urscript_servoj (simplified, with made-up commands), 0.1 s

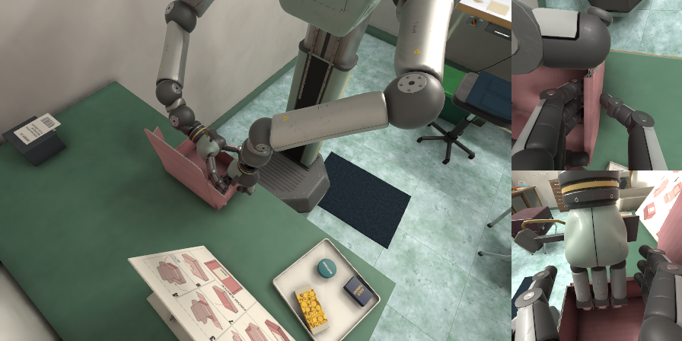R joints 41 26 -64 75 -41 24 118, 527 81 880, 1 95 -32, 100 -1 -1, 120, tips 0 -70 145, 23 68 147, 0 68 147, -23 65 147. L joints 81 27 -113 86 -50 0 60, 531 83 812, 1 -24 -97, -1 97 -24, 6, tips 0 12 143, 23 -12 146, 0 -12 146, -23 -12 145. Torso joints 795. Base. Camera 867 364 1577, -46 -30 -84, -63 78 7
right: servoj([0.7208, 0.4607, -1.1219, 1.3051, -0.7129, 0.4122, 2.0525])
right: rq_move(12)
right: set_thumb([0.000, -0.070, 0.145])
right: set_index([0.023, 0.068, 0.147])
right: set_middle([0.000, 0.068, 0.147])
right: set_ring([-0.023, 0.065, 0.147])
left: servoj([1.4096, 0.4632, -1.9732, 1.5074, -0.8709, -0.0034, 1.0470])
left: rq_move(243)
left: set_thumb([0.000, 0.012, 0.143])
left: set_index([0.023, -0.012, 0.146])
left: set_middle([0.000, -0.012, 0.146])
left: set_ring([-0.023, -0.012, 0.145])
set_torso([0.795])
set_base([0.000, 0.000, 0.0000])

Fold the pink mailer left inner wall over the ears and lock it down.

right: servoj([0.7311, 0.4378, -1.1349, 1.2424, -0.7482, 0.4339, 2.0850])
right: rq_move(13)
right: set_ring([-0.023, 0.073, 0.146])
left: servoj([1.4091, 0.4619, -1.9727, 1.5030, -0.8701, 0.0033, 1.0438])
left: rq_move(239)
left: set_thumb([0.000, 0.013, 0.143])
left: set_index([0.023, -0.013, 0.146])
set_torso([0.794])
